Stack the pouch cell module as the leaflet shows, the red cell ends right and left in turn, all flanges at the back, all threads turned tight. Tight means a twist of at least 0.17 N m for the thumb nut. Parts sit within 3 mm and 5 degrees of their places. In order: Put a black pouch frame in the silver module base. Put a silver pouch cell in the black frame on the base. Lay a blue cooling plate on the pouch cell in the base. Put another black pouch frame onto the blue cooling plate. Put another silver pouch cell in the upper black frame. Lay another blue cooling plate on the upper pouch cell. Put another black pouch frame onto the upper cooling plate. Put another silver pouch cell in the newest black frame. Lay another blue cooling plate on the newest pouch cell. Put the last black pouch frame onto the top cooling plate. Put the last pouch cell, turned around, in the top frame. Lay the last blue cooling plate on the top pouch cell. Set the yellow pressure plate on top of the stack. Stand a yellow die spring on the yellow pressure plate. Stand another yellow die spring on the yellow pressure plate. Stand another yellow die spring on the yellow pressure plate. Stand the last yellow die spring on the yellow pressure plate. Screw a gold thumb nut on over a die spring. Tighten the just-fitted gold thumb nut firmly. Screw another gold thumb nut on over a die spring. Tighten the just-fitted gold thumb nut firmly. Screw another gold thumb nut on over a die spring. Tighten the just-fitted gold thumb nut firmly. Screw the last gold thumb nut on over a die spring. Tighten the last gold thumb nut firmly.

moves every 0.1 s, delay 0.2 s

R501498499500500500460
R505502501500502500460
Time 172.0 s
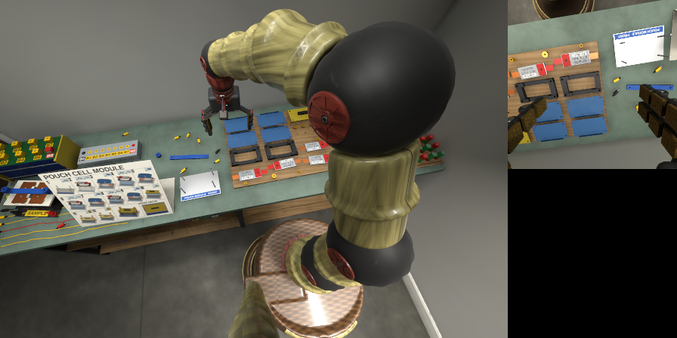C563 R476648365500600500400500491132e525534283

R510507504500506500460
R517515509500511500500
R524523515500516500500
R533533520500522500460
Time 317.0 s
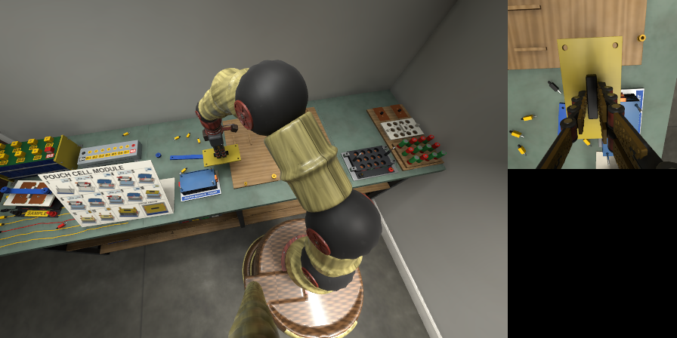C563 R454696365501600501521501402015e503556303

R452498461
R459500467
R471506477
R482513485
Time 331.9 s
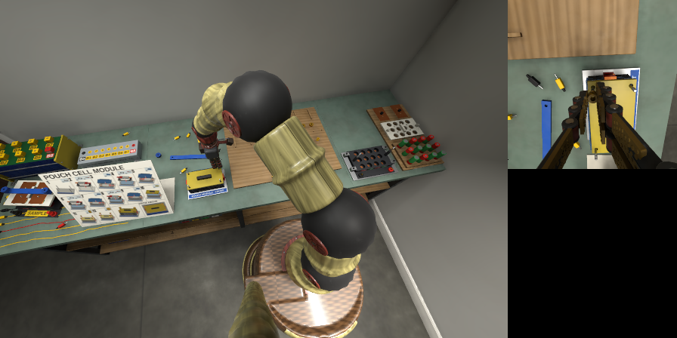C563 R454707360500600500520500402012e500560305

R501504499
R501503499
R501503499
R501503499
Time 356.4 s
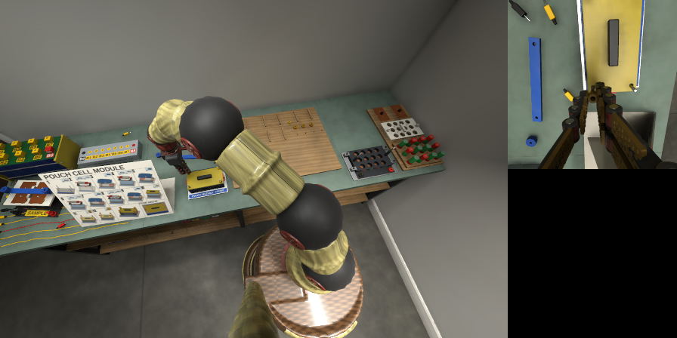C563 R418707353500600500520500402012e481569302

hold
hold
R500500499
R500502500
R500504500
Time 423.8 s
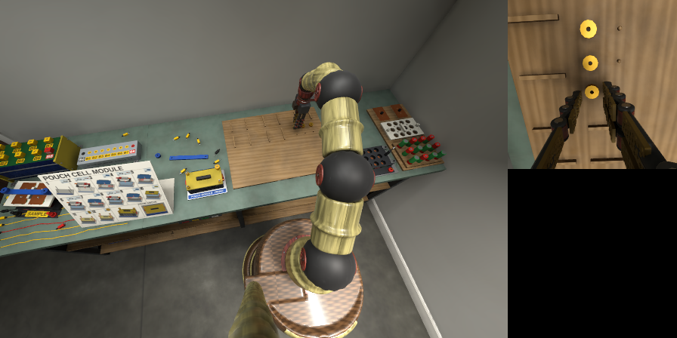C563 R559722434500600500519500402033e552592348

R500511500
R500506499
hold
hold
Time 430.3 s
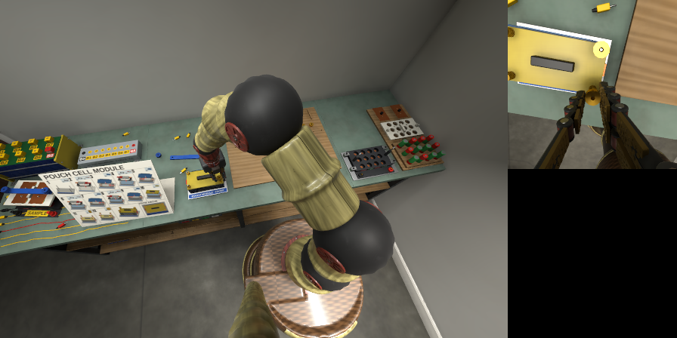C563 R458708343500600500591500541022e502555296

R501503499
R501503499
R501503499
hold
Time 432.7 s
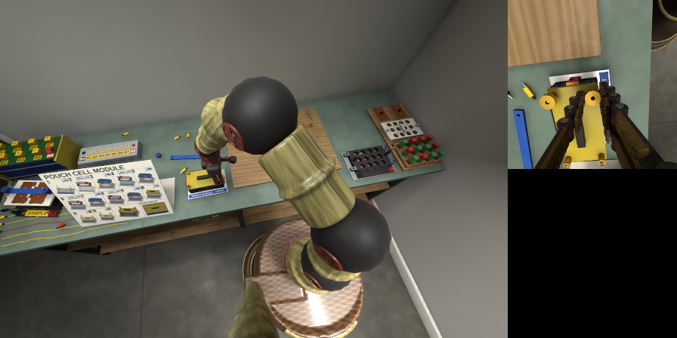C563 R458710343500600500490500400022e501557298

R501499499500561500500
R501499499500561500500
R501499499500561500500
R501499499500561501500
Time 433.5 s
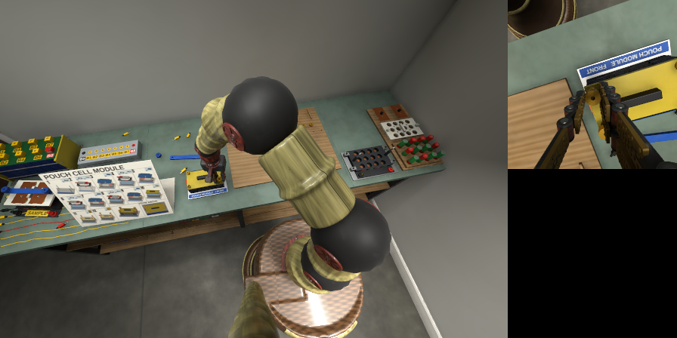C563 R458710343500600500404500528022e501557298

R501499499500561500500
R501499499500561500500
R501499499500561500500
R501499499500561500500
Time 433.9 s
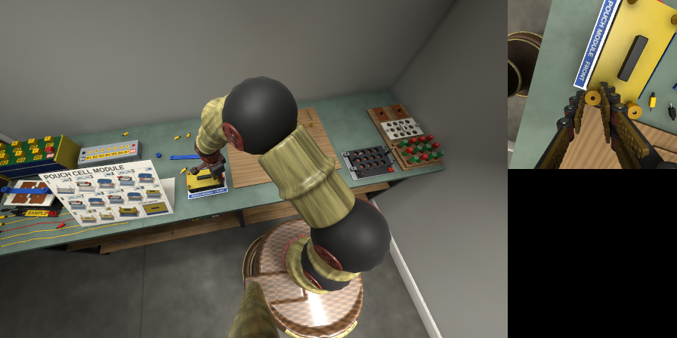C563 R458710343500600500461500592022e501557298

R501499500500561500500
R501499500500557500510
R501499500500536500509
R501499499500514500500
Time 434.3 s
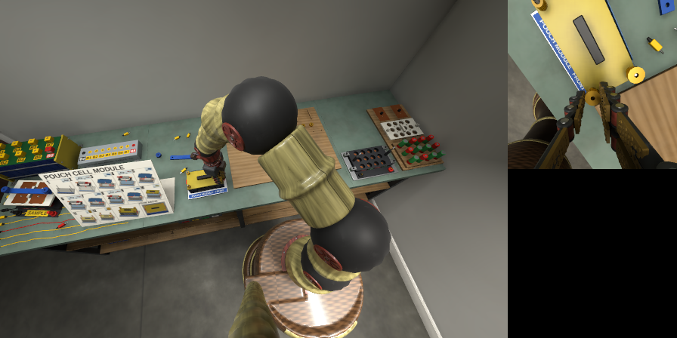C563 R458710343500600500544500590022e501557298

hold
hold
hold
R501498499500496500500
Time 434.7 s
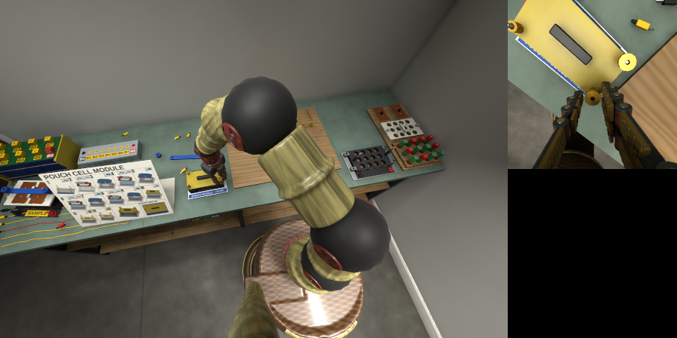C563 R458711343500600500555500583031e501557298

R501498499500475500500
R501498500500452500500
R501499500500441500500
R501499499500439500500
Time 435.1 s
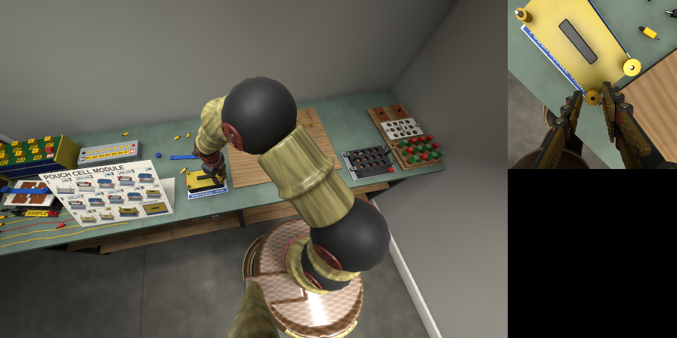C563 R458711343500600500524500597031e500557298

R501499499500438501500
R501499499500438501500
R502499499500438500500
R501499499500438500500
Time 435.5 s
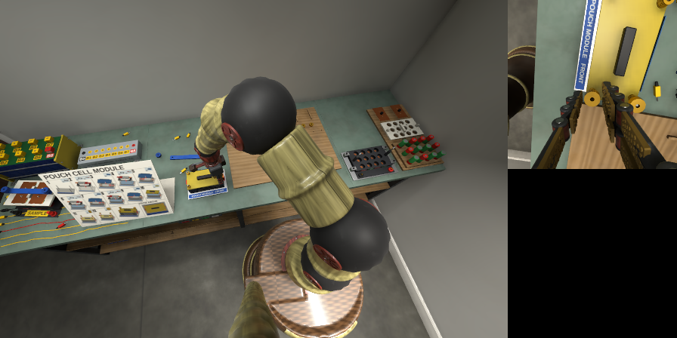C563 R458711343500600500439500580031e501557298

R501499499500438500500
R501499499500438500500
R501499499500438500500
R501499499500439500500
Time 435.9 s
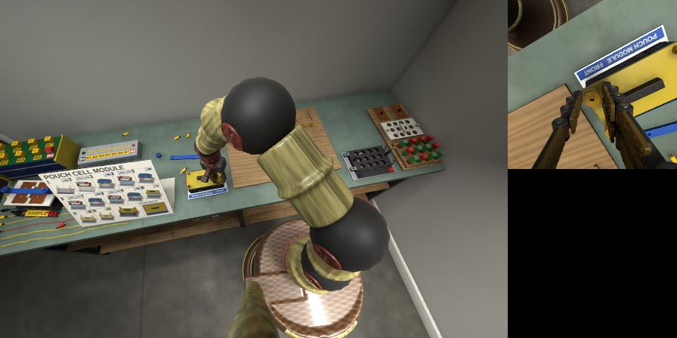C563 R458711343500600500400500502031e500557298

R501499500500439501500
R501499500500438501500
R502499499500438500500
R502499499501438500500
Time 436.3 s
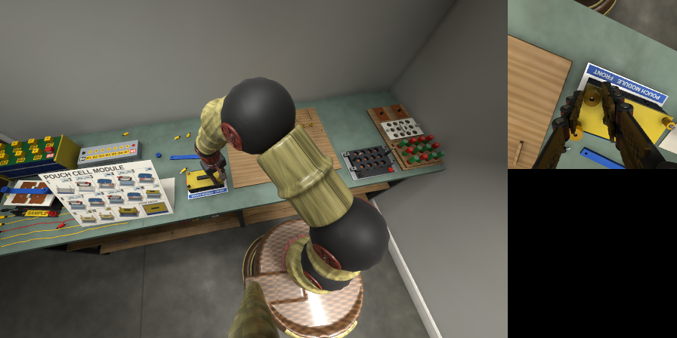C563 R458712343500600500435500424031e500557298

R501499499501438500500
R501499499500438500500
R501499499500438500500
R501499500500439500500
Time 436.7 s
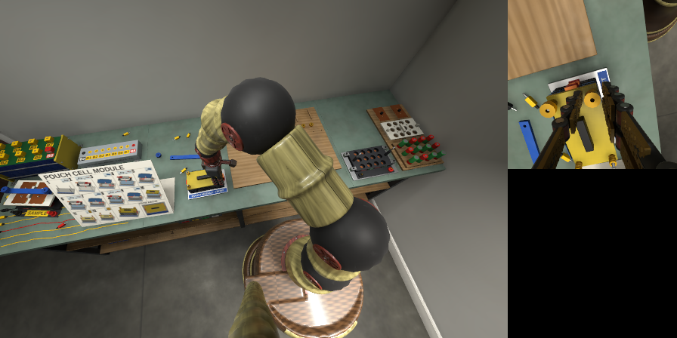C563 R458712343500600500519500402031e500557298

R501499499500439500500
R501499499500438500500
R501499499500438501500
R501499499500438501500
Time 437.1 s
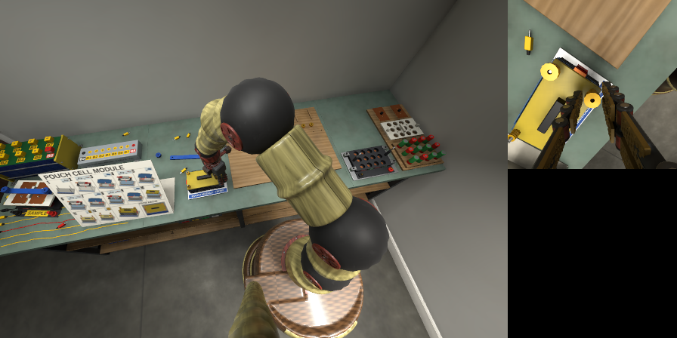C563 R458712343500600500588500453031e500558298

R501499499500438500500
R501499499501442500500
R501498499500463500500
R501498499500486500500
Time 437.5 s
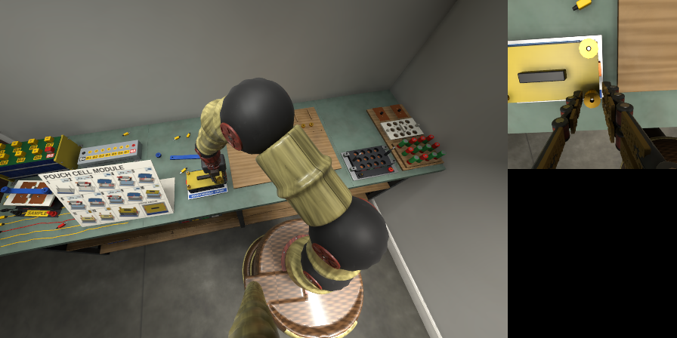C563 R458713343500600500592500538031e500558298

R501498500
hold
hold
hold
hold
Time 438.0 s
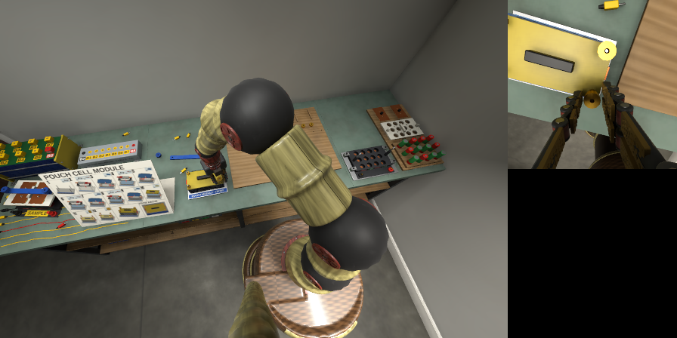C563 R458713343500600500587500549031e500558298

R500498499500500500486
hold
hold
hold
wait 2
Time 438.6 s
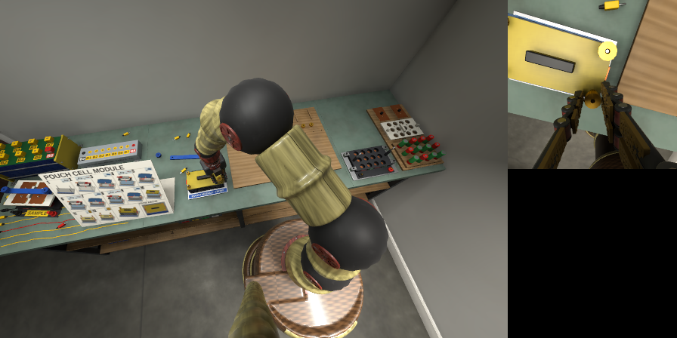C563 R458712343501600500587500549023e500558298

hold
R501498499500500501492
R501498499500504501500
R501498499500525500500
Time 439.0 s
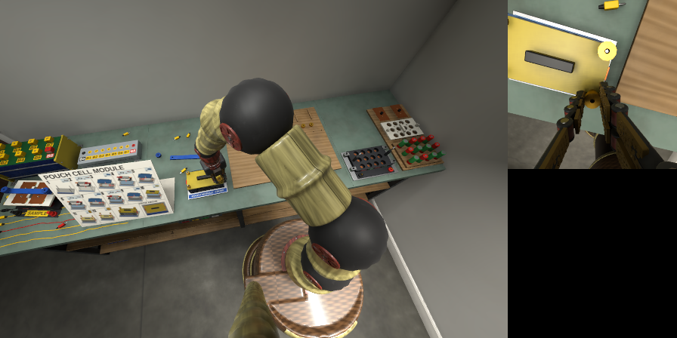C563 R458712343500600500587500549022e500558298

R501498499500547500500
R501498499500559500500
R501498499500562500500
R500498499500562500504
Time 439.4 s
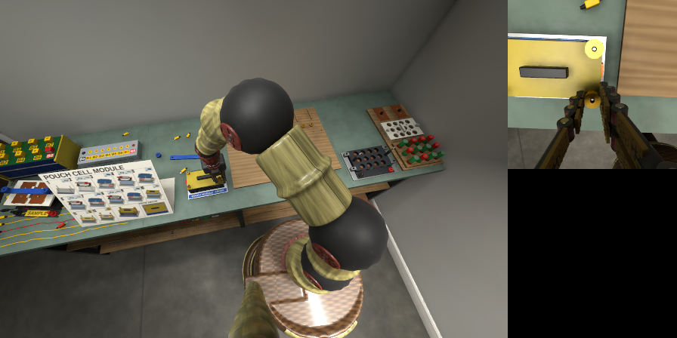C563 R458713343500600500600500507022e500558298

R500498499500562500500
R500498499500562500500
R500498499500562500500
R500498499500562500500
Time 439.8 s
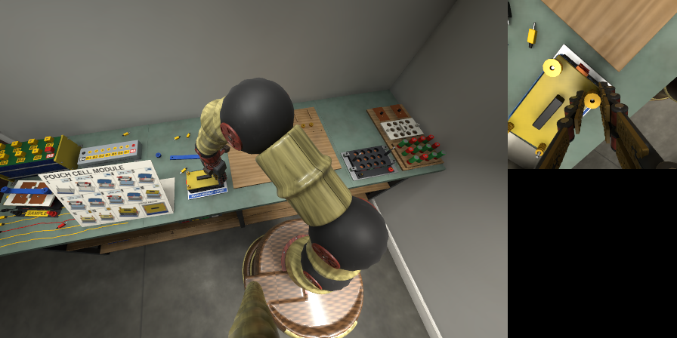C563 R458713343500600500568500426022e500558298

R500498499500562500500
R500498499500561500500
R500498499500561500500
R500498499500562500500
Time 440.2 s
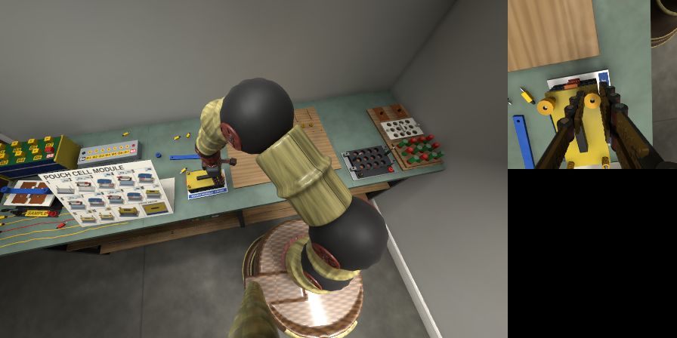C563 R458713343500600500485500401022e500558298

R500498500500562500500
R500498500500562500500
R500498500500562500500
R500498500500562500500
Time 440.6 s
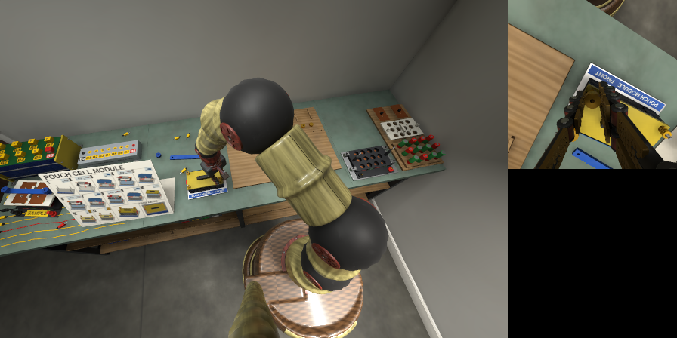C563 R458713343500600500414500450022e500558299

R500498500500562500500
R500498500500562500500
R501498500500562500500
R501498500500562500500
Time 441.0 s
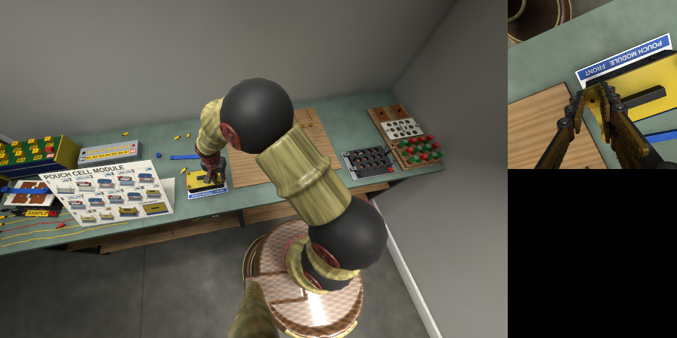C563 R458713343500600500407500536022e500558299

R501498500500562500500
R501498500500561500500
R501498499500561500500
R501498499500562500500
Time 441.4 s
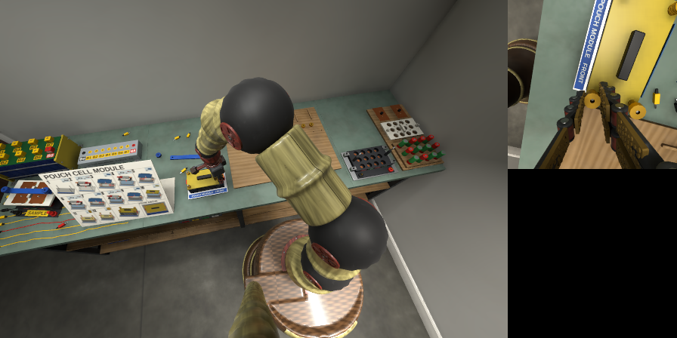C563 R458713343500600500470500595022e500558299

R501498499500558500510
R501498499500537500509
R501498499500515500500
hold
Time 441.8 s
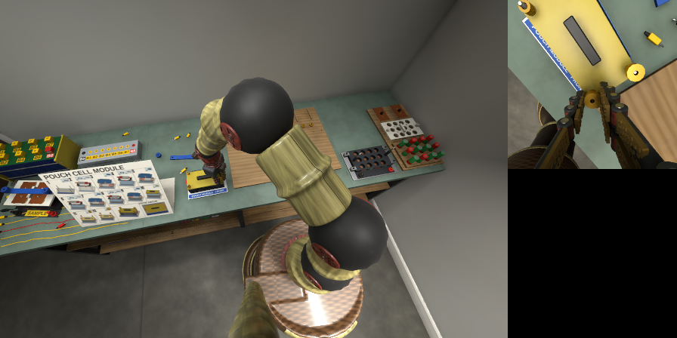C563 R458713343500600500550500587022e500558298

hold
R501498499
R501498499500495500500
R501498499500475500500
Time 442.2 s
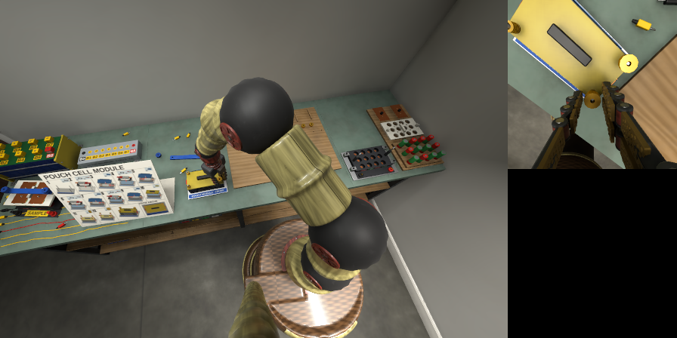C563 R458713343500600500555500583031e500558299

R501498499500453500500
R501498499500441500500
R501498499500438500500
R501499499500438500500
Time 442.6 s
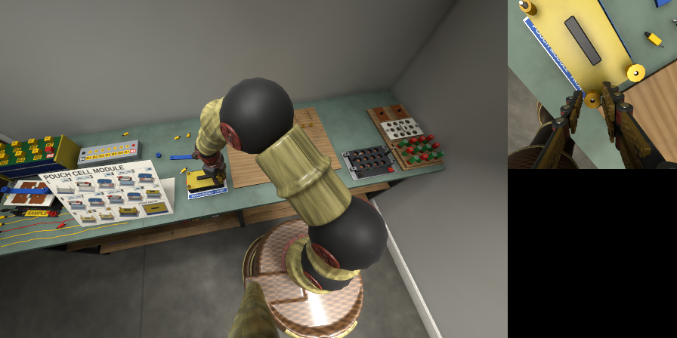C563 R458712343500600500513500599031e500558298

R501499499500438500500
R501498499500438500500
R501498500500438500500
R502498500500438500500
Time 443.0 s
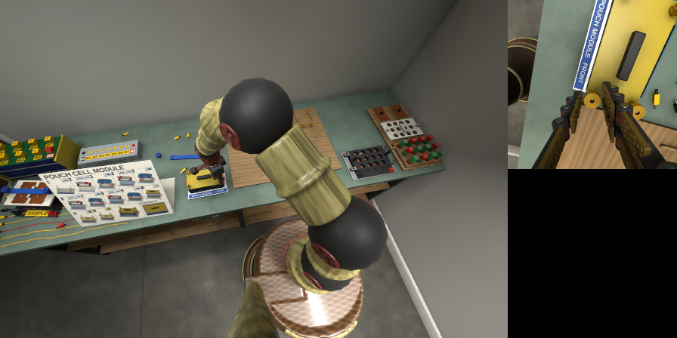C563 R458713343500600500431500572031e500558299

R502498499500439500500
R501498499500439500500
R501498499500438500500
R501499499500438500500
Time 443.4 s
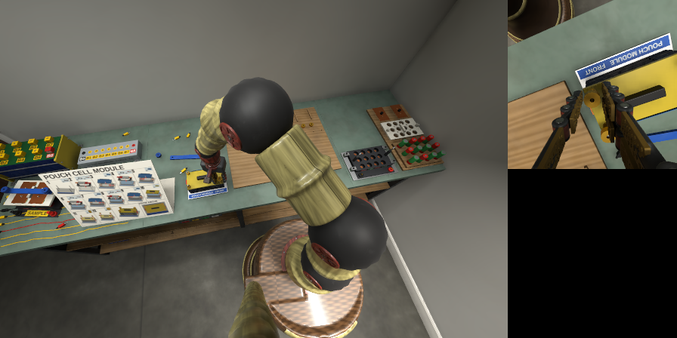C563 R458712343500600500400500492031e500558298

R501498499500438500500
R501498499500438500500
R501498499500438500500
R501499499500438500500
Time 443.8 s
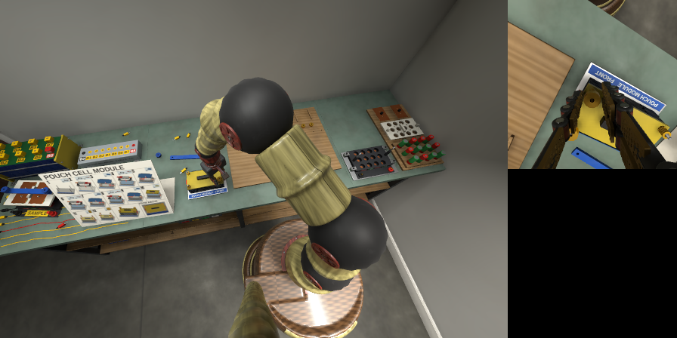C563 R458713343500600500445500417031e500558298

R501499499500438500500
R501498500500439500500
R501498500500439501500
R501498499500438501500
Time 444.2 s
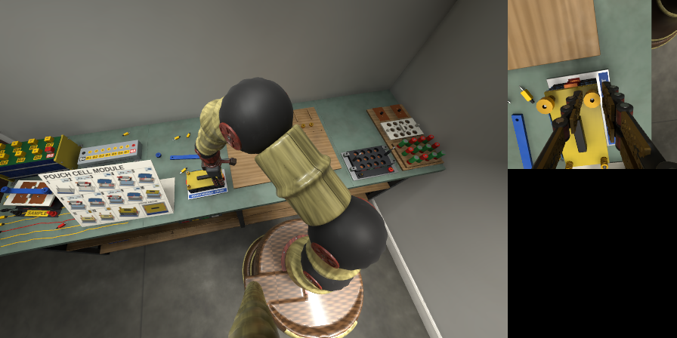C563 R458713343500600500530500405031e499558299

R501498499500438500500
R501498499501438500500
R501498499500438500500
R501498499500438500500
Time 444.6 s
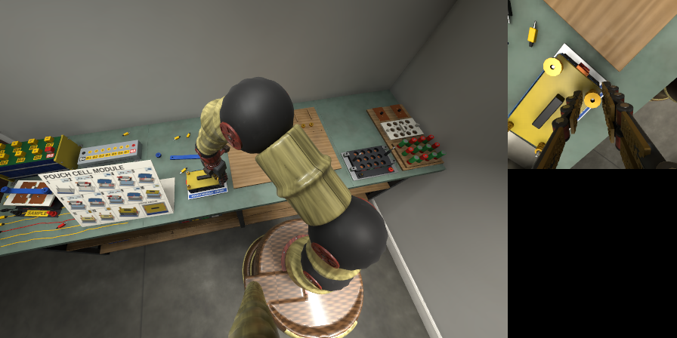C563 R458713343500600500593500464031e500558299

R501498499500443500500
R501499499500463500500
hold
hold
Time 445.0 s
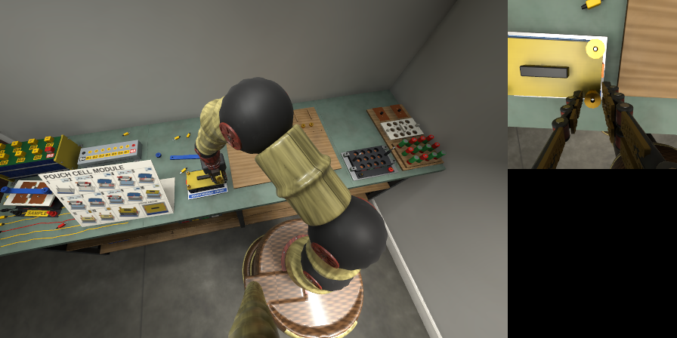C563 R458713343500600500589500545031e499558299

hold
R501498499500500501486
hold
hold
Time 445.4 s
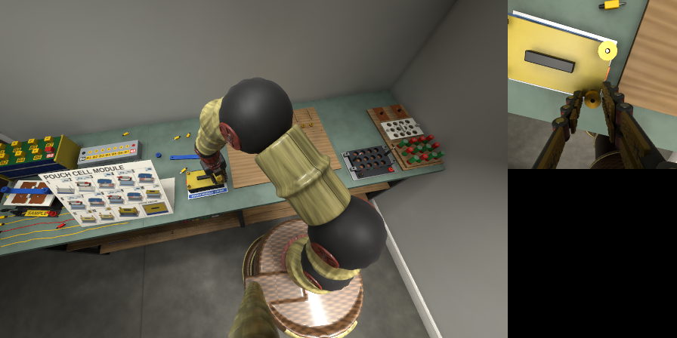C563 R458713343500600500587500550031e500558299

hold
hold
hold
hold
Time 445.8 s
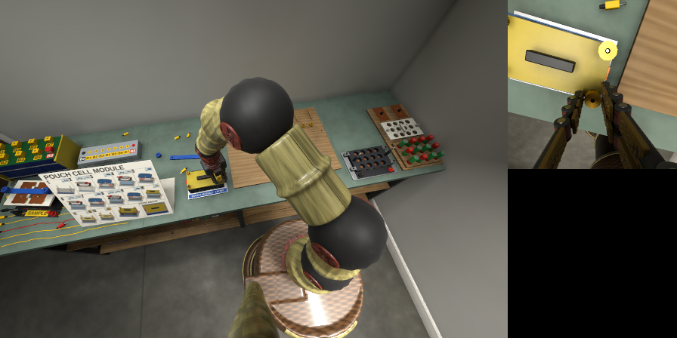C563 R458713343500600500587500550023e500558299

hold
R501498499500500500492
hold
R501498499500514500504
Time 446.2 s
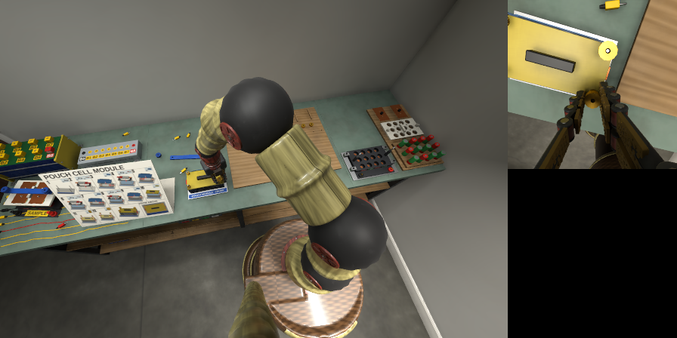C563 R458713343500600500587500550022e500558299

R501498499500537500500
R501498499500555500500
R501498499500561500500
R501498499500562500500
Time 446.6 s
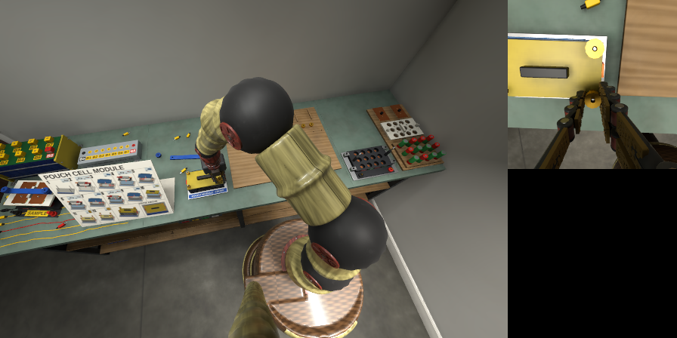C563 R458713343500600500600500506021e500558299

R501498499500561500500
R501498499500561500500
R501498499500562500500
R501498499500562500500
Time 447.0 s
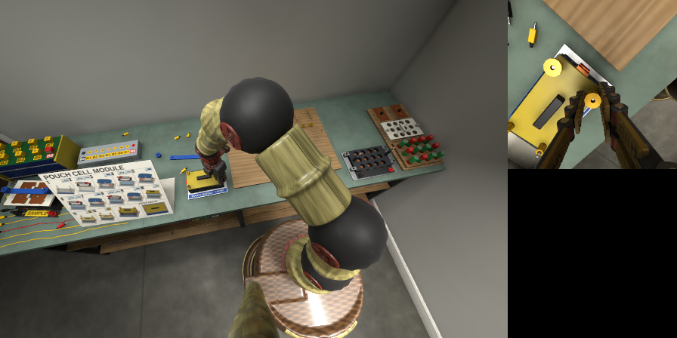C563 R458713343500600500568500427021e500558298

R501498499500562500500
R500498498500562500500
R500498499499562500500
R500498499500562500500
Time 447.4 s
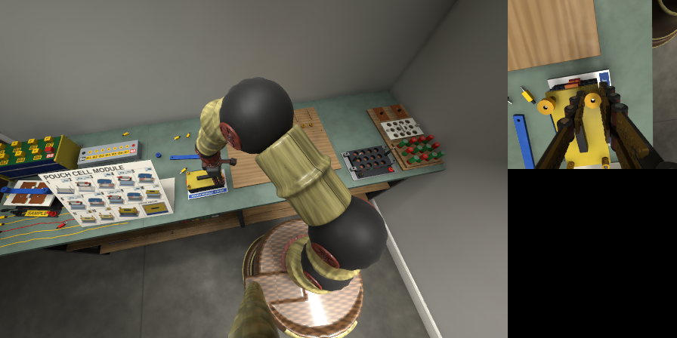C563 R458713343500600501485501401021e499558298

R500498499500562501500
R500498499500562501500
R500498499500562501500
R500498499500562500500
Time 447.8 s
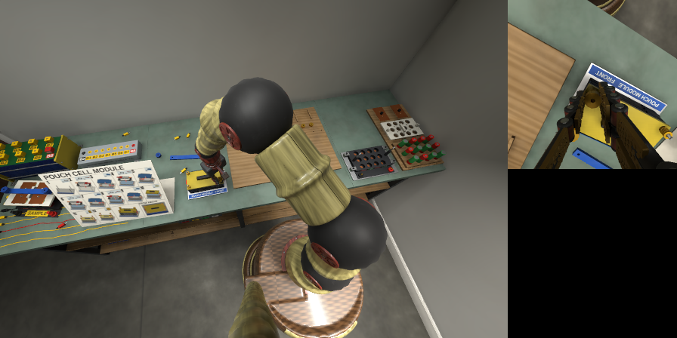C563 R458713343500600500414500450021e499558299

R500498499500562500500
R500498499500562500500
R500498500500562500500
R500498500500562500500
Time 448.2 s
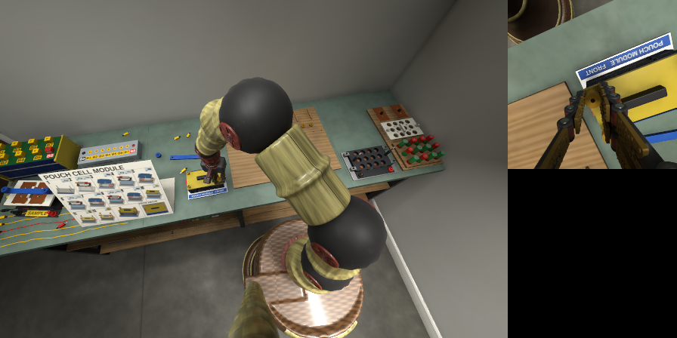C563 R458713343500600500407500536021e499558299

R500498500501562500500
R500498500501562500500
R500498500500562500500
R500498500500562501500
